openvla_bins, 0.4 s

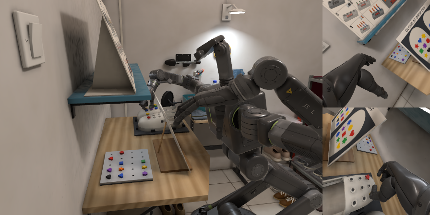R -77 16 1293, -5 98 18, -51 13 -85, 17, tips 17 25 107, 17 70 107, 6 44 74, -10 40 66, -21 39 60. L 104 54 625, -26 90 36, 91 35 -21, 96, tips 15 12 123, 21 -106 124, 4 -106 125, -13 -107 122, -28 -104 102. Base. Camera 514, -1 -96 -29

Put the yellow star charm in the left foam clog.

110 167 65 115 103 120 45 128 128 128 128 128 128 128 128 128 128 128 128 128 128 128 128 128 128 128 128 128 255 128 128 128 128 128 128 128 128 128 128 128 128 128 128 128 128 128 128
